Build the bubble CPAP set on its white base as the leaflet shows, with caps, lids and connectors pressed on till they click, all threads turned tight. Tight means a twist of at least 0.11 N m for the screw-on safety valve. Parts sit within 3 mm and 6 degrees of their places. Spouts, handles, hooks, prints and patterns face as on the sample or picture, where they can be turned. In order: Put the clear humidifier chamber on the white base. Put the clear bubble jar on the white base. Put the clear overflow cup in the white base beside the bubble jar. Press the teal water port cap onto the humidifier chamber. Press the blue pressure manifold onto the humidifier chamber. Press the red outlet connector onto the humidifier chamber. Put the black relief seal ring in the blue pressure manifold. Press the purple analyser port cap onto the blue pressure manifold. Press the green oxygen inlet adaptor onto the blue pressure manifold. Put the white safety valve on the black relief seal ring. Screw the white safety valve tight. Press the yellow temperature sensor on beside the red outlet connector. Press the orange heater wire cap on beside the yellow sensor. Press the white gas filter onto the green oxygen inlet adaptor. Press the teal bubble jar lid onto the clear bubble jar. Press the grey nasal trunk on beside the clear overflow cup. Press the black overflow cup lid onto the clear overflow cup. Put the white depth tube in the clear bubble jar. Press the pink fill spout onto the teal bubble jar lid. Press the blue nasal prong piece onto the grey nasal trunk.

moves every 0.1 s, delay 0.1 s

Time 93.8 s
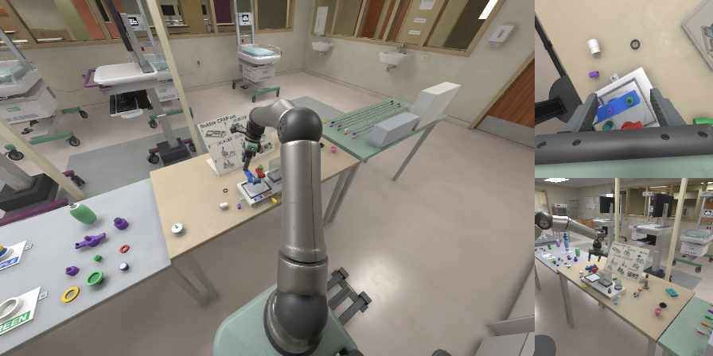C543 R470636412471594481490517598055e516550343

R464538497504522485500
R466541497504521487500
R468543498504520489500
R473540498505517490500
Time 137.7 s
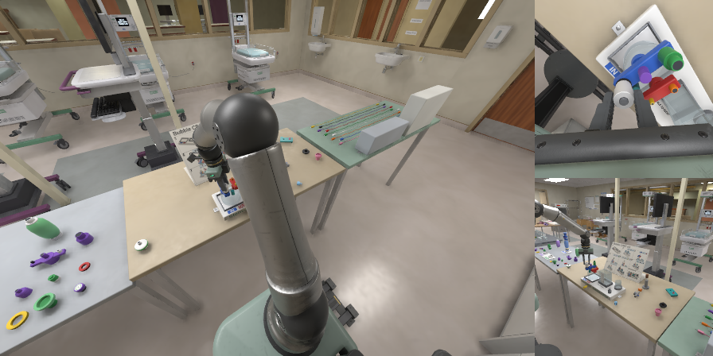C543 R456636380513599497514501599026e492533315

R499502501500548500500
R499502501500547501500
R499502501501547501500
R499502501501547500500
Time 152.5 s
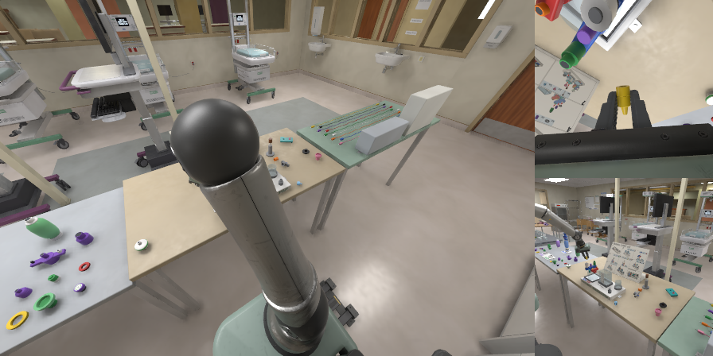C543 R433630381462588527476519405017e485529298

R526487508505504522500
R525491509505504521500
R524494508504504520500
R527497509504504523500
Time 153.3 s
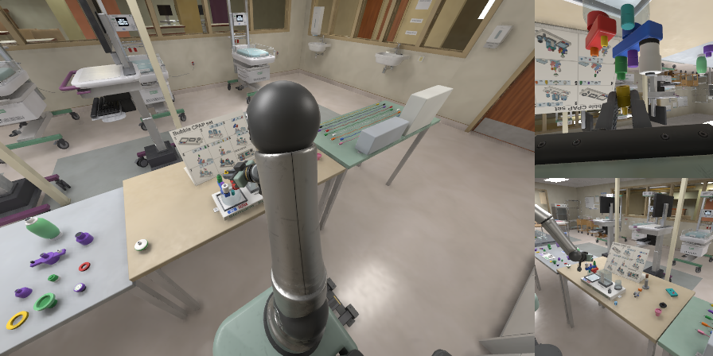C543 R458627389419539543454504411017e505528309

R514524504502501511500
R505515501501500505500
R501505500
hold
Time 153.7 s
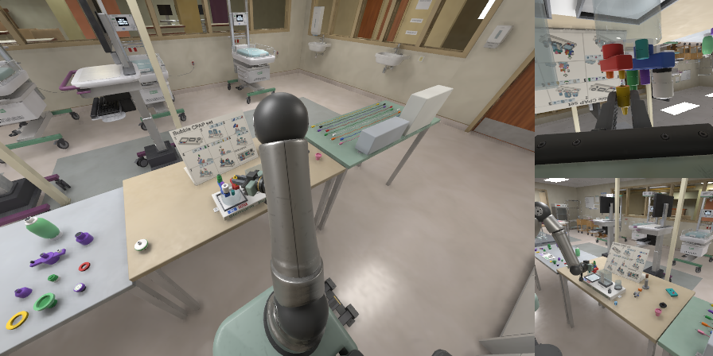C543 R464635391415525546453500412017e506537327

hold
hold
R499501500
R499502500501500500500
R499504500
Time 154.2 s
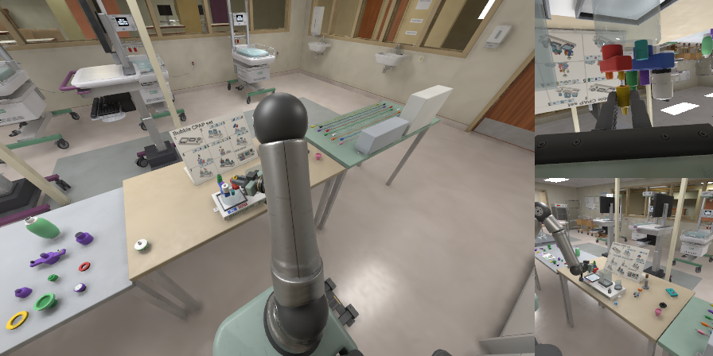C543 R463635391415525546453500412017e505537327

R500505500
R500506500
R500506500
R500505500
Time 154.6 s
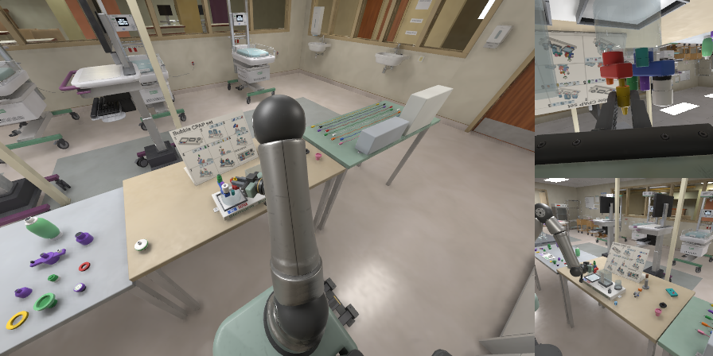C543 R463637391415525546453500412017e505539329

R500505499
R500506500
R500506500
R500506500
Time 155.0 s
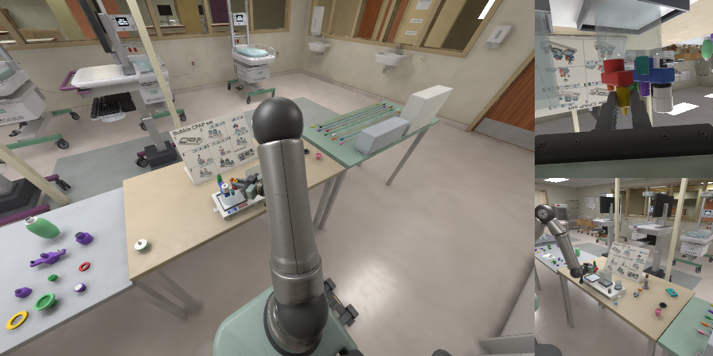C543 R463639391415525546453500412017e505541331

R500508500
R500510500
R499512500
R499515500
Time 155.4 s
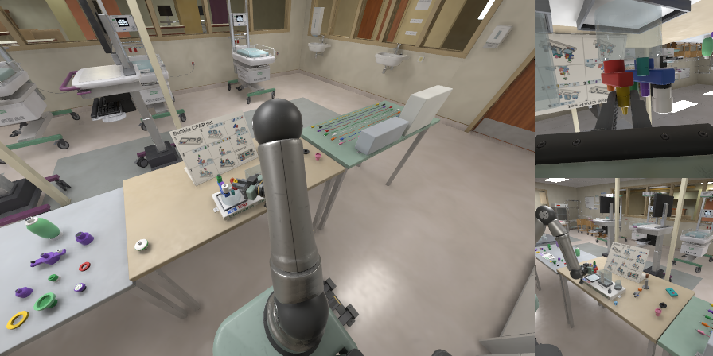C543 R463640391414522546453501412017e504542334

R499517500
R499501502499500499500
hold
hold
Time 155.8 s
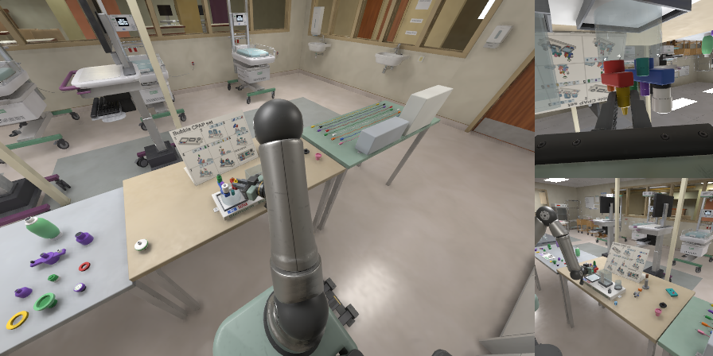C543 R464639391414521546453501412017e505542334

hold
R500501500500500500500
hold
R500501500500500500510
hold
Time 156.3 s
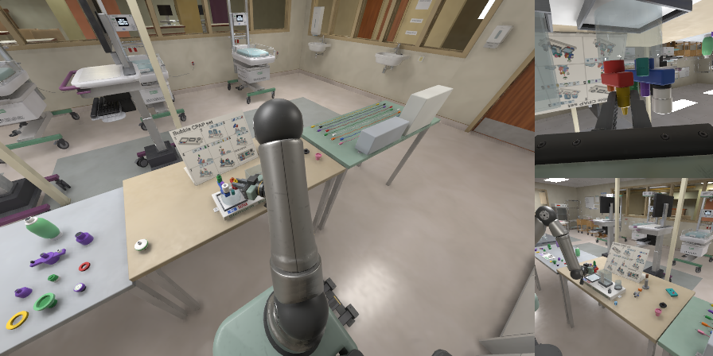C543 R464640391414522546453501412017e505542333

hold
hold
R503498499
R512492494
R517486490503499497512
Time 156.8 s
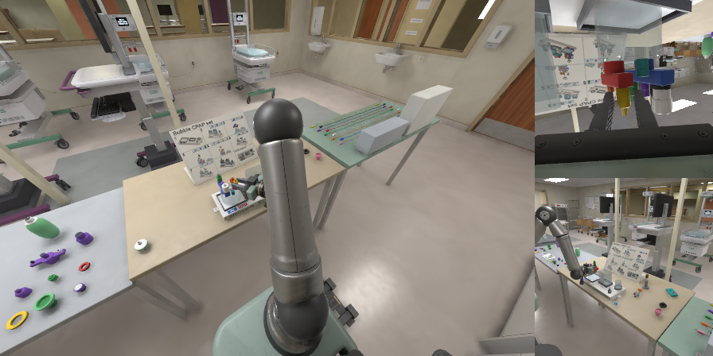C543 R464640390414522546453501412027e505542333

R513485492510495491500
R507486496515492485500
R505486498517491484500
R504486498517491484500
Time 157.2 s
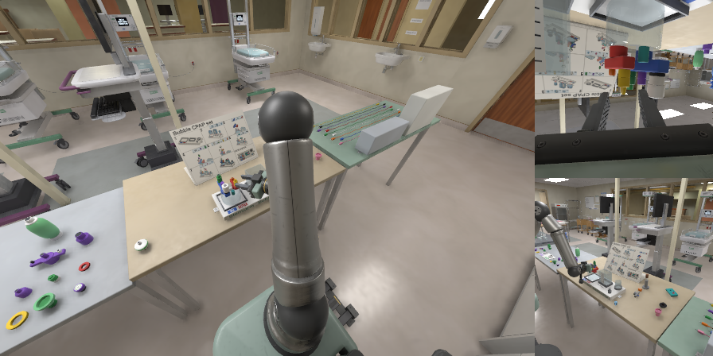C543 R470633387414527544460519410039e508536325

R503488500517490484500
R501490502517489484500
R499493505517489485500
R498494507517488485500
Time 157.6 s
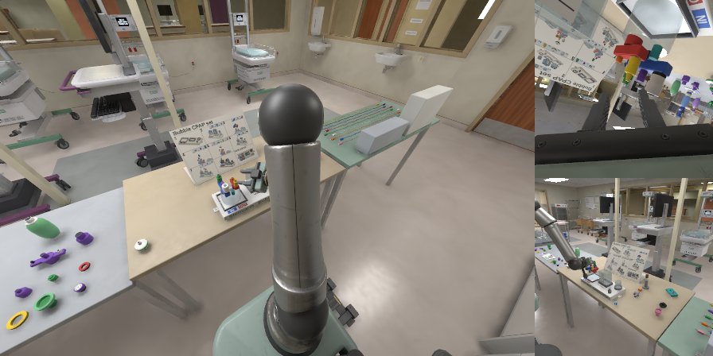C543 R471628387415536540479546414039e508531316

R498495508516487486500
R497497509516487486500
R496498510516486486500
R495498511516485487500
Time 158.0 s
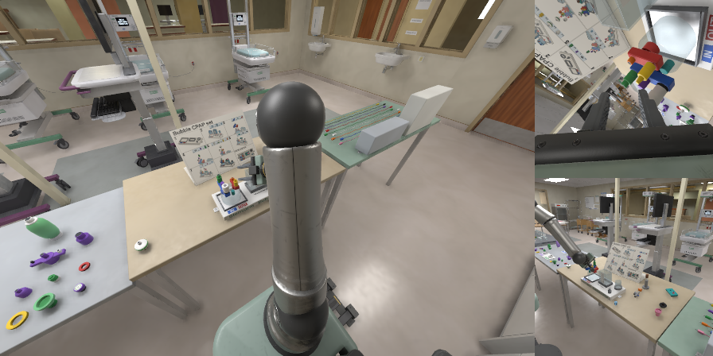C543 R470626391418546534512571430039e508529314

R495500512516485488500
R495500512516485488500
R495500513515484488500
R494501514515483489500
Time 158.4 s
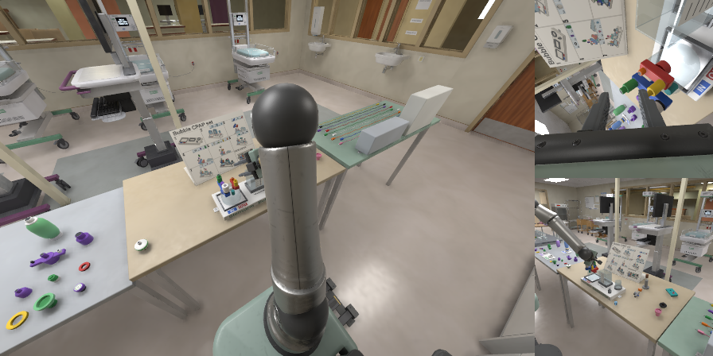C543 R468625396421555527540580456039e506530315

R493502515515483489500
R493503515514483489500
R493504515514482490500
R492507517514481491500e489511516
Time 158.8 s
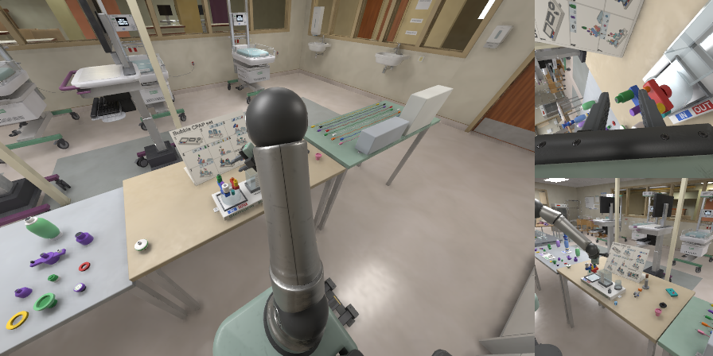C543 R465626403425563520562578488039e503533320

R491508518514481492500e488513518
R491510519514481492500
R491512520513481492500
R490514522513480492500
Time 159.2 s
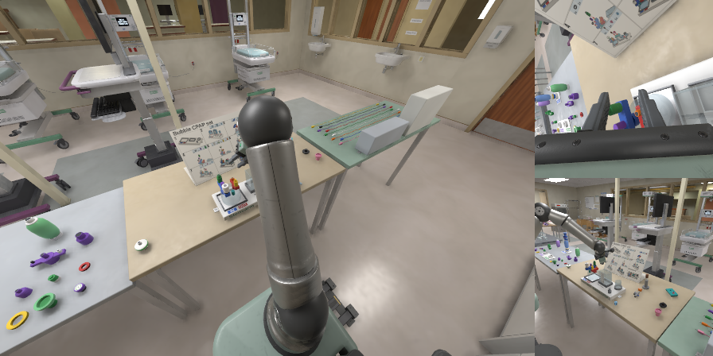C543 R462629409428569513570569520039e498539328

R488516523513479493500
R487519524512479494500
R486522526511479495500
R486524528511479495500
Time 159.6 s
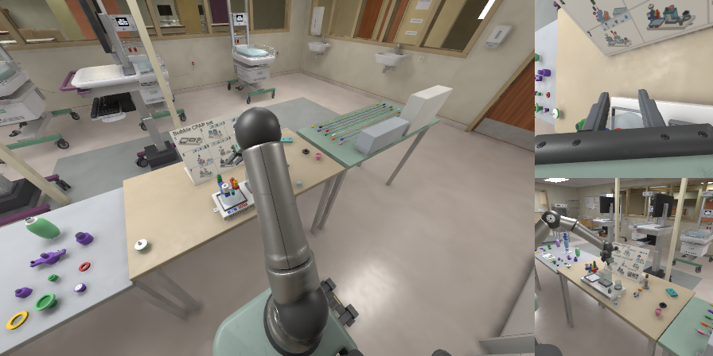C543 R456637421435576504563552558039e494550339

R485526528511479495500
R486526527510481496500
R488523523508485498500
R490517517506489499500
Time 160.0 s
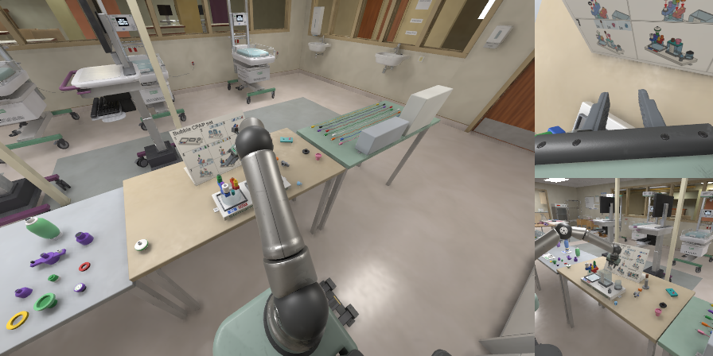C543 R450648433440580496543536583039e491567352

R495509509503494499500
hold
hold
hold
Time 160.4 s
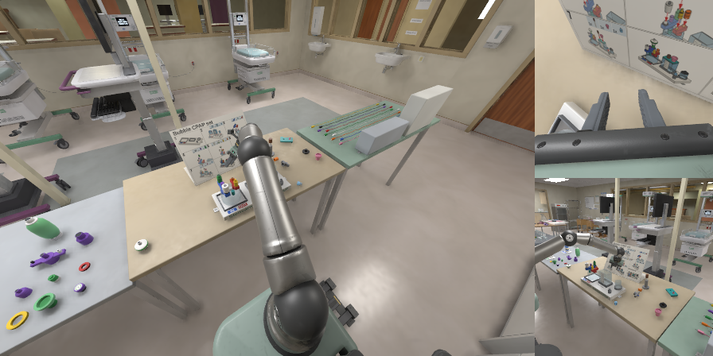C543 R447653438442581494534531589039e491576356

B500499500
B500492500
B500481500
B501469500
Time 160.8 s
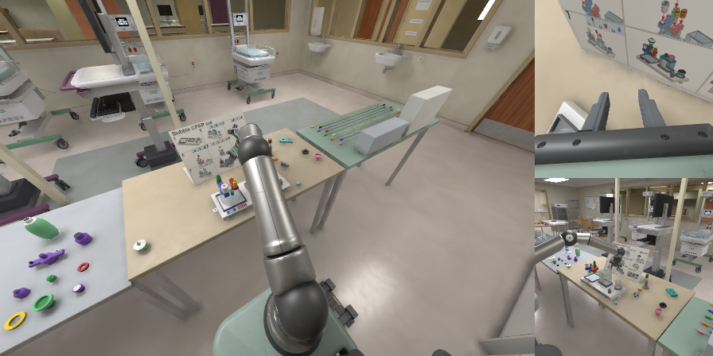C543 R447653438442581494534531589039e490575356

B501458500
B500450500
B500443499
B500439499
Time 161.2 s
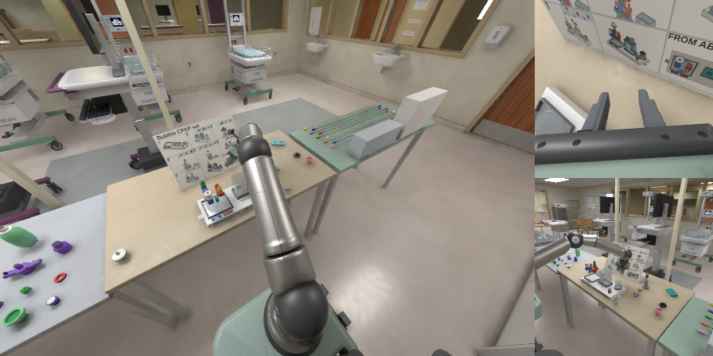C543 R447653438442581494534531589039e488575355

B501437500
B501438500
B500440500
B501445500
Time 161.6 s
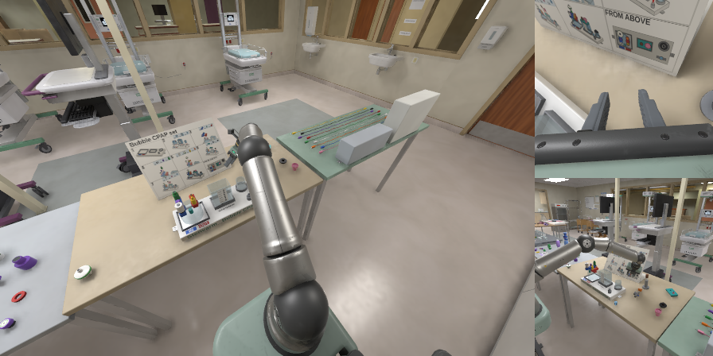C543 R447653437442581494534531589039e488575354

B501452500
B500460500
B500470500
B500482499
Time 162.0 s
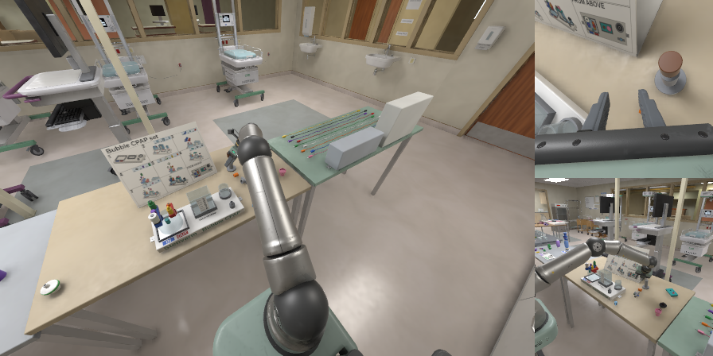C543 R447653438442581494534531589039e489576355

B500493500
hold
hold
hold
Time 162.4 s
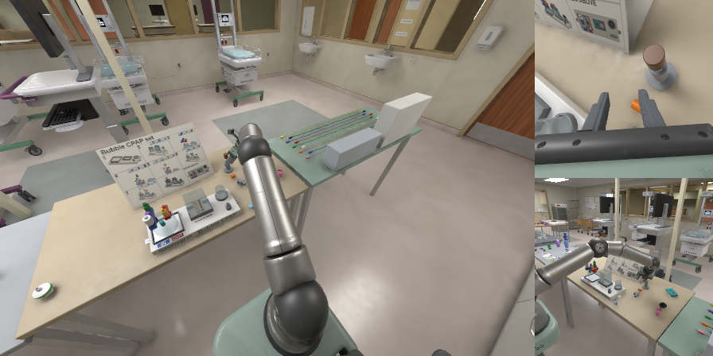C543 R447653438442581494534531589039e491575356

hold
R501500500502494499500
R502500500505487499500
R504501500507482499500
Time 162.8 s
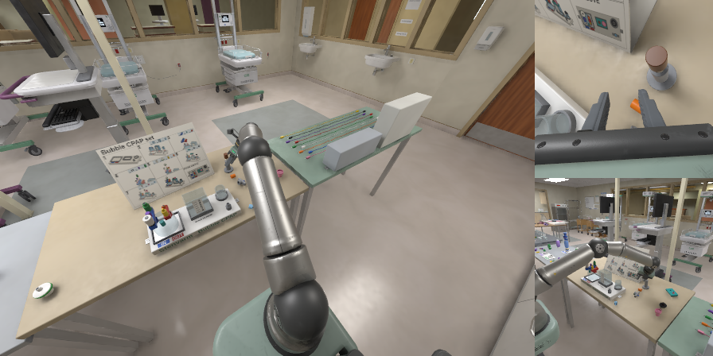C543 R447653438443582492529529591039e491576357

R505501500509478498500
R505503500509476499500
R504506500508476499500
R505510500508476500500
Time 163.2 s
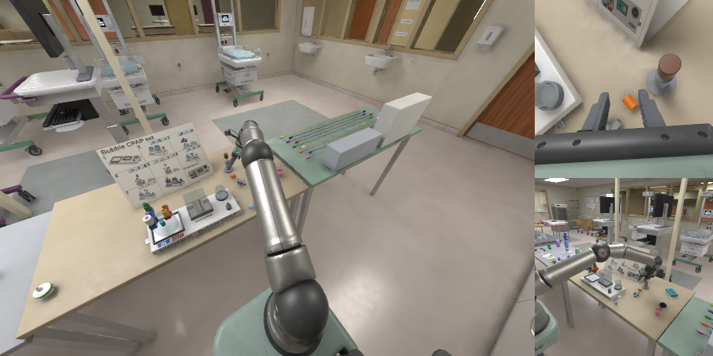C543 R450654438449584484496516599039e492581359

R505514499508475501500
R505517500507475501500
R504519500506477501500
R504518500504481502500
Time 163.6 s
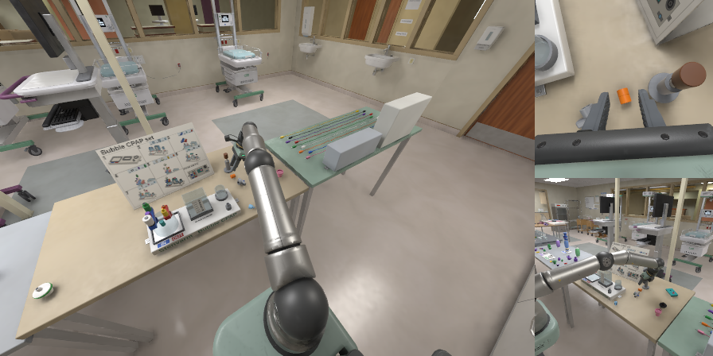C543 R452660438456586476459504591039e493593363

R503513500503486502500
R502508500502493501500
hold
hold
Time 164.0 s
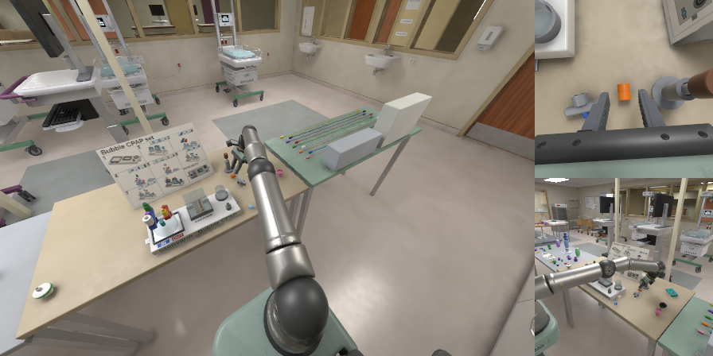C543 R453665437458587472444500583039e495603366

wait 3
R499500500
hold
R499500500
hold
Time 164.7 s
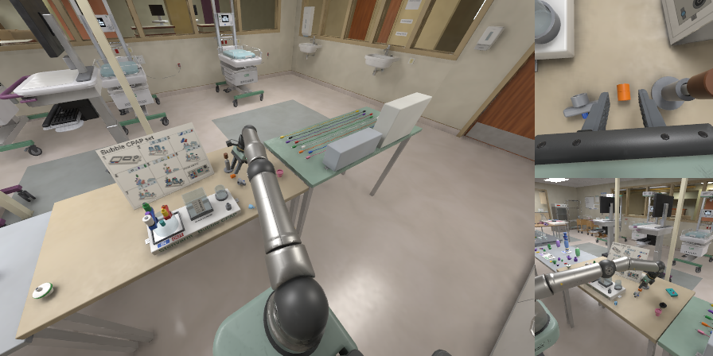C543 R453665437458587472444500583039e495603366

hold
R499505499500498500500
R498510498500497500500
R497515498
R497515498
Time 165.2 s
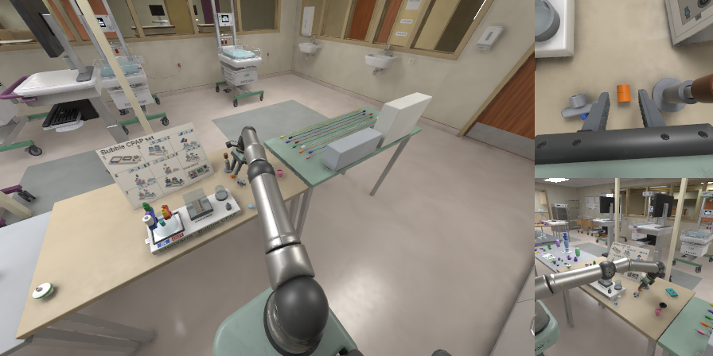C543 R452668437459587471442500582039e494606366

R497513498
R498509498
R499506499
R499504500
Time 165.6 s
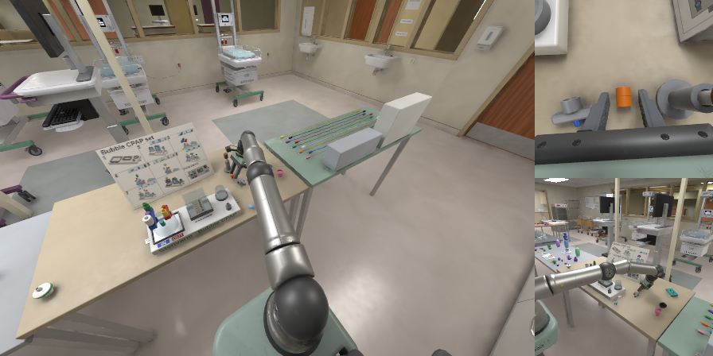C543 R451673436459586471442500582039e493607366

hold
hold
R500500500500500500461
hold
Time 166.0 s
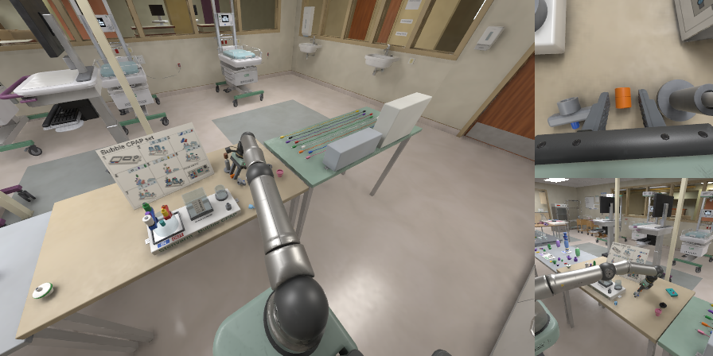C543 R451674436459587471442500582039e493608366

hold
hold
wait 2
R502487500499501499500
R501473497497504498500
